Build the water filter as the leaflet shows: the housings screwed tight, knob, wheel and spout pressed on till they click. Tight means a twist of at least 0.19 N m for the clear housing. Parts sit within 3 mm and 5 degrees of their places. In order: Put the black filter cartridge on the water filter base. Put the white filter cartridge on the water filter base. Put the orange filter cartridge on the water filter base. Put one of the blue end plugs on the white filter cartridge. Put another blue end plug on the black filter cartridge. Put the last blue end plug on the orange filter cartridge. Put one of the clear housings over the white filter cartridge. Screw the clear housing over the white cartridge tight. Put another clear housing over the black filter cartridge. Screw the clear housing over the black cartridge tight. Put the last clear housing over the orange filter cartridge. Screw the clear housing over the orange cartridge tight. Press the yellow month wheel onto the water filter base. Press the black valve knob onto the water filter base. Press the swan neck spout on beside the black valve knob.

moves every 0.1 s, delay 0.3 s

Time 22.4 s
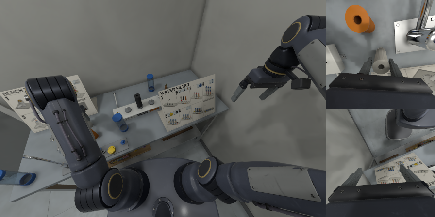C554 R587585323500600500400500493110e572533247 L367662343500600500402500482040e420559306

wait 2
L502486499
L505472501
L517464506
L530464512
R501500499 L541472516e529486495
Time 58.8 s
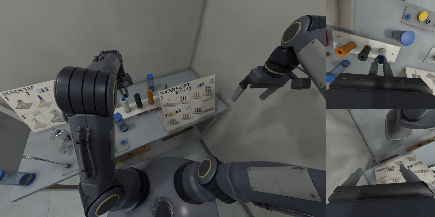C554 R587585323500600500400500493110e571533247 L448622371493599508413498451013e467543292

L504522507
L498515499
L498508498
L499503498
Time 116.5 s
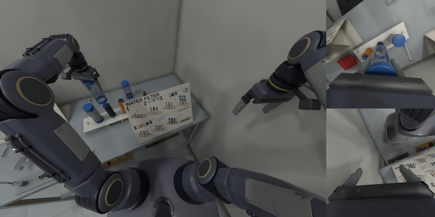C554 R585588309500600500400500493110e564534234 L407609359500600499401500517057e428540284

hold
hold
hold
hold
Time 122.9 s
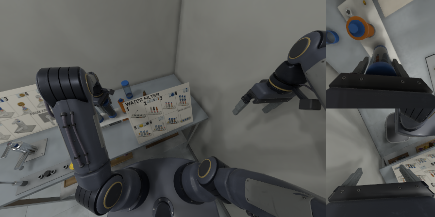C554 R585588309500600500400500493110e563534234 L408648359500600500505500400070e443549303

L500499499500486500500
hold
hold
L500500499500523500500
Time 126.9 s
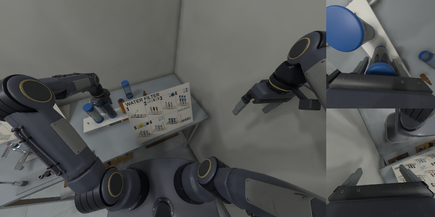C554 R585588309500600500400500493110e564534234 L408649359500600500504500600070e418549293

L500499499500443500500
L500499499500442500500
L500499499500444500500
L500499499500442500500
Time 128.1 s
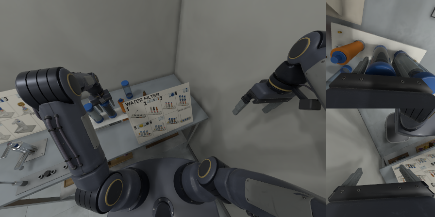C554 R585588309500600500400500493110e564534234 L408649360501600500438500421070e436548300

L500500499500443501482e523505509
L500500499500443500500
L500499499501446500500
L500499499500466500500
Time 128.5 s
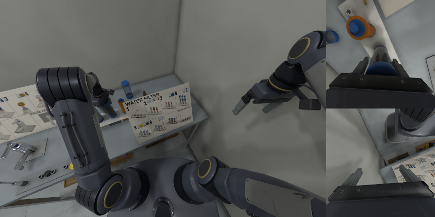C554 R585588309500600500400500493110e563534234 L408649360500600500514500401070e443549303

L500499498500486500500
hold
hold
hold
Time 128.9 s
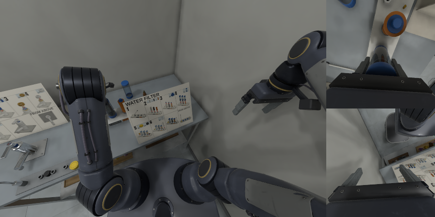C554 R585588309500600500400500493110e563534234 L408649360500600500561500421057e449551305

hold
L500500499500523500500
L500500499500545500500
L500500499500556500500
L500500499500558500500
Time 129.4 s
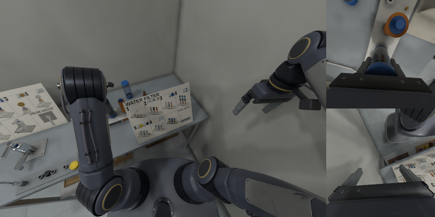C554 R585588309500600500400500493110e563534234 L408649359500600500553500415057e447550304

L500500499500557500500
L500500499500558499500e483498494
L500500499500558499500
L500500499500557500500
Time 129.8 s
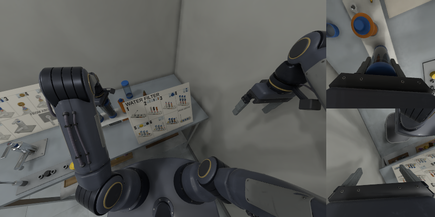C554 R585588309500600500400500493110e563534234 L408649360500600500477500403057e439548301

L500500499499557500500
L500500499499556500500
L499500499499556500500
L499500499499558500500
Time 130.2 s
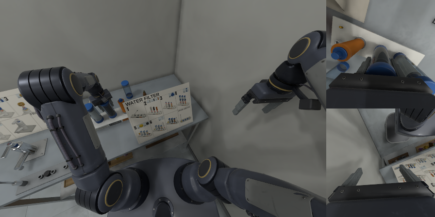C554 R585588309500600500400500493110e564534234 L408649360500600500409500459057e433547298

L499500499499558500500
L499500499499558500500
L500500499500557500500
L500500499500557500500
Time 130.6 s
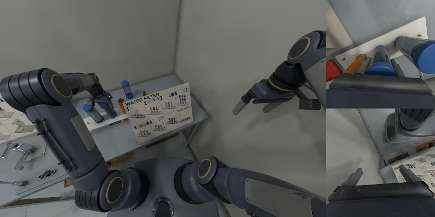C554 R585588309500600500400500493110e563534234 L408649360500600500404500528057e426548296

L500500499500557500500
L500500499500557500500
L500500499499558500500e490503498
L500500499499558500500
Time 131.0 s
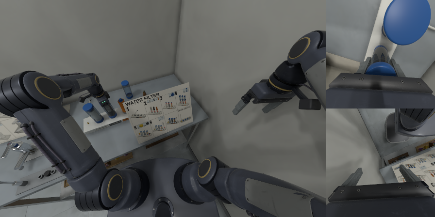C554 R585588309500600500400500493110e564534234 L408649360500600500453500588057e420549294

L500500499499557500500
L500500499499557500513
L500500499499558500500
L500500499499554500500
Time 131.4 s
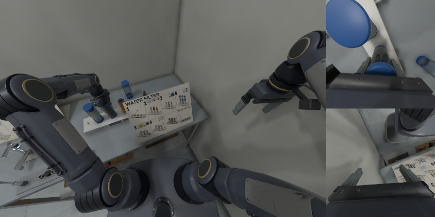C554 R585588309500600500400500493110e564534234 L408649360500600500532500595057e415550293

L499500499499535500500
L500500499500514500500
hold
L501499499500496500500
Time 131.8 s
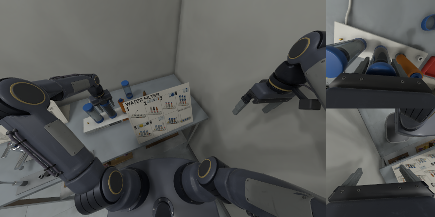C554 R585588309500600500400500493110e564534234 L408649360500600500585500552070e411552291

L501499499500477500500
L500499499500457500500
L500499499500445500500
L500499499500443500500
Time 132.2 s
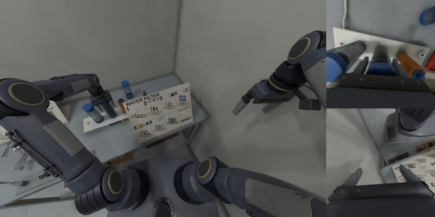C554 R585588309500600500400500493110e564534234 L408650360500600500580500560070e411552292

L501499499500443500500
L501499499500443500500e516496505
L500500499500444500500
L500500499500444500500
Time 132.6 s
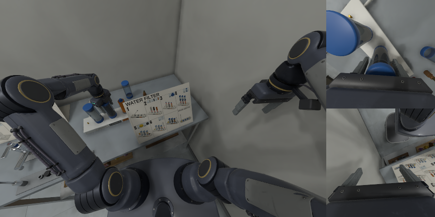C554 R585588309500600500400500493110e564534234 L408649360500600500514500599070e416550293

L500499499500443500500
L501499499500442500500
L500499499500443500500
L500499499500444500500
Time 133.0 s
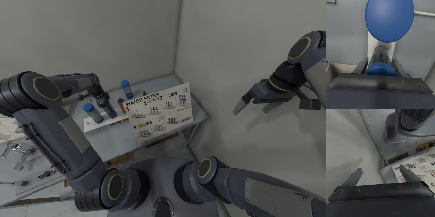C554 R585588309500600500400500493110e564534234 L408649360500600500440500580070e421549295

L500499499500443500500
L500500499500442500500
L500500499500443500500
L500499499500443500500e519500508
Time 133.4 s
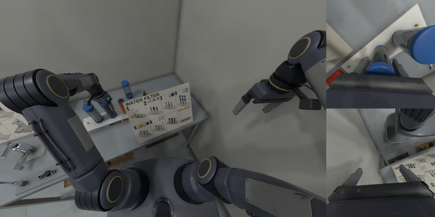C554 R585588309500600500400500493110e564534234 L408649360500600500401500512070e427548296

L501499499500443500500
L501499499500443500500
L500499499500443500500
L500500498500444500500
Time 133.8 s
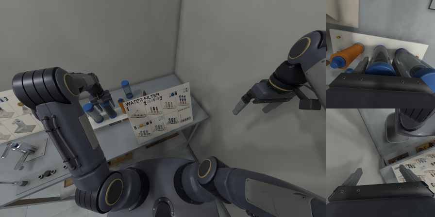C554 R585588309500600500400500493110e564534234 L408649360500600500423500437070e434548299

L500500499500443500500
L500500499500444500500
L500499499500443500500
L500499499500443500500
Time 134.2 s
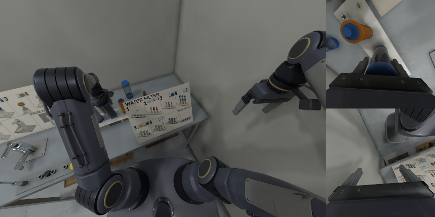C554 R585588309500600500400500493110e563534234 L408650359500600500491500400070e441549302

L500499499500442501500e524509510
L500499499500443501482
L500499499500443500500
L499500499500448500500
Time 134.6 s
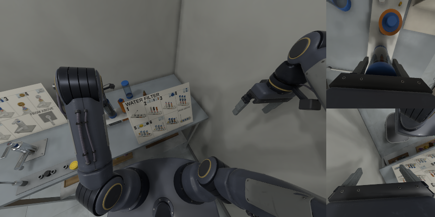C554 R585588309500600500400500493110e564534234 L408649359500600500573500432070e449551305

L500500499500465500500
hold
hold
hold
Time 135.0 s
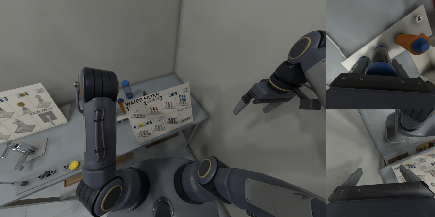C554 R585588309500600500400500493110e563534234 L408649359500600500599500485057e456555309

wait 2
L499499499500522500506
L499499499500545500500
L499499499500557500500
L499499499500558500500
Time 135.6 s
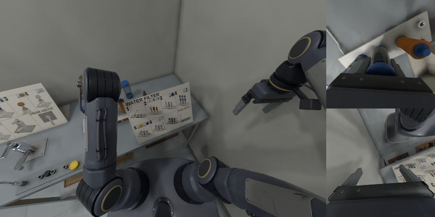C554 R585588309500600500400500493110e563534234 L408649359500600500597500476057e455554308

L500499499500557499500e482492492
L500499499500558499500
L500499499500557499500
L500499499500558499500
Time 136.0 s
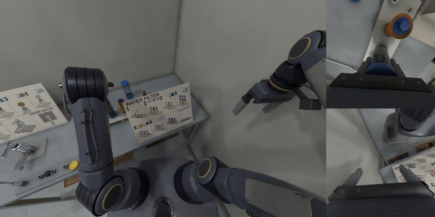C554 R585588309500600500400500493110e563534234 L408650360499600500550500413057e447551305

L500499499500557499500
L499499499499556499500
L499499499499556499500
L499499499499556500500
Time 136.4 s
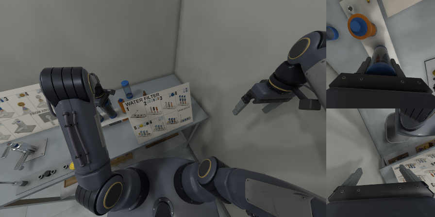C554 R585588309500600500400500493110e563534234 L408650360500600501471500404057e439548301

L499499499499558500500
L499499499499557500500
L499499499499558500500
L499499499499557500500e488502497
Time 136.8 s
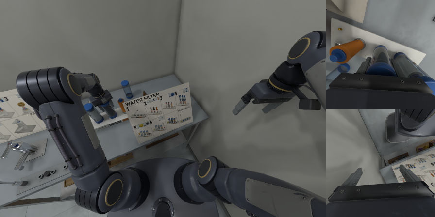C554 R585588309500600500400500493110e564534234 L408650360500600500412500453057e431548298

L499499499500558500500
L500499499500556500500
L500499499500556500500
L500499499500557500500
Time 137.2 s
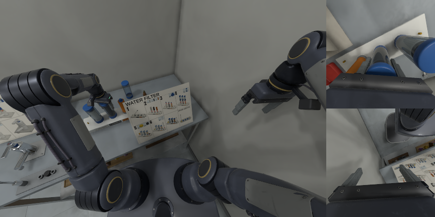C554 R585588309500600500400500493110e564534234 L408650359500600500409500542057e425548296

L500499499500557500500
L500499499499557500500
L500499499499556500500
L500499499499554500500
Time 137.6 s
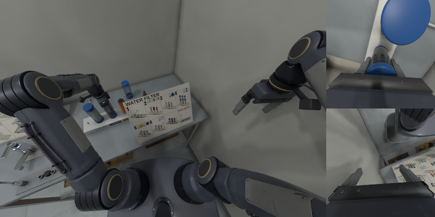C554 R585588309500600500400500493110e564534234 L408650359500600500458500591057e420549294

L500499499500537500500
L500499499500516500506
hold
hold
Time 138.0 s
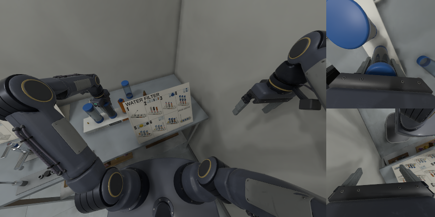C554 R585588309500600500400500493110e564534234 L407650359500600500522500597058e415550293

hold
hold
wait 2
L501499499500502500517
hold
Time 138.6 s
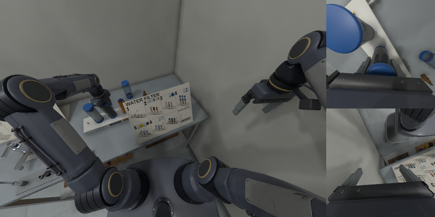C554 R585588309500600500400500493110e564534234 L408650359500600500526500597057e415550293

hold
L500500499500500500500
hold
hold
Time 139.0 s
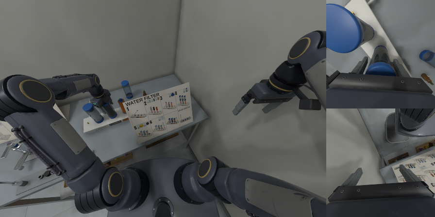C554 R585588309500600500400500493110e564534234 L408650360500600500527500596074e415550293

hold
L500486499
L500471499
L500456500
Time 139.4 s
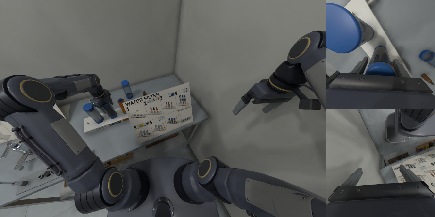C554 R585588309500600500400500493110e564534234 L408650359500600500527500596074e415550293

L501448501500498500500
L503445508501492500500
L506449516502485499500
L510459527504476498500
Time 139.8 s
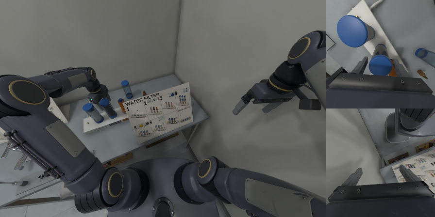C554 R585588309500600500400500493110e564534234 L408632360500600500525500597074e416547288

L513471536505468498503
L514484543506463497500
L515496546506461496500
L515507545506461495500
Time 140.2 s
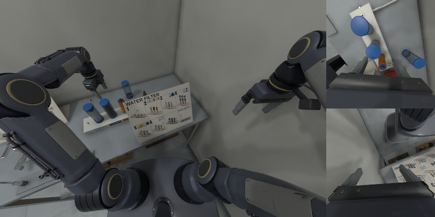C554 R585588309500600500400500493110e564534234 L411618370501600505495495600074e420546290

L516512546506461494500
L515515544506462494500
L514518544506462493500
L515520544506463492503
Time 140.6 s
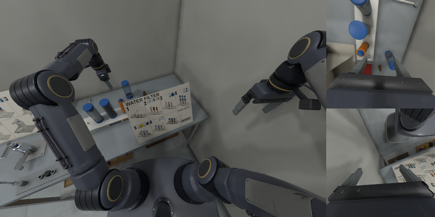C554 R585588309500600500400500493110e563534234 L417619389503599513443490582077e426554304

L514520543506465492500
L513522540505468491500
L511524533504473492500
L506523520503483495500
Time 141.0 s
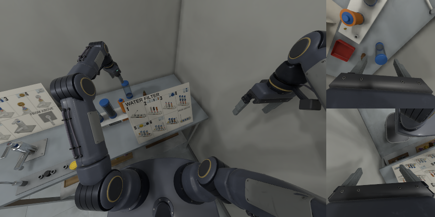C554 R585588309500600500400500493110e563534234 L423627407504597522409494542077e431566316

L503518508
L500510500
L500506498500500500500
hold
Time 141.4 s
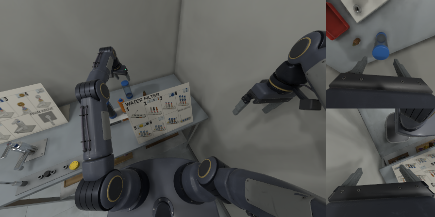C554 R585588309500600500400500493110e563534233 L426636417504596527401500517077e434577323

L500501498
hold
hold
L500499499
